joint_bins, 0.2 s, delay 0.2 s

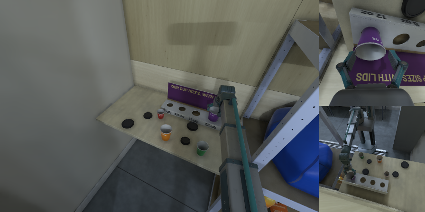R joints -13 96 136 136 -1 -74 0, 843 182 135, 37 8 -93, -22 98 -1, 86. Torso joints 604. Camera 31 208 783, 68 34 -65, 45 -89 0

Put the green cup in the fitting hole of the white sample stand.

124 129 111 111 127 126 134 228 128
